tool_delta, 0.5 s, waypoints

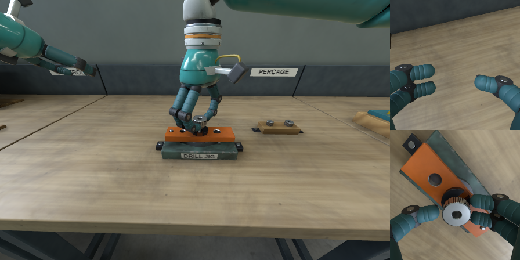R 12 146 257, -1 100 0, -64 -1 -76, 35, tips 0 -27 129, 12 25 131, -12 26 131. L -284 49 354, 21 58 79, 94 9 -32, 45, tips 0 32 129, 12 -31 130, -12 -30 130. Base. Head 0 32. Camera 1065, 0 53 85, 100 0 0

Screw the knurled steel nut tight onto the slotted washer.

R499501500501500365501t500500500i500500500m500500500 L500500500500500500501t500501500i500500500m500501500 B500500500 E500499
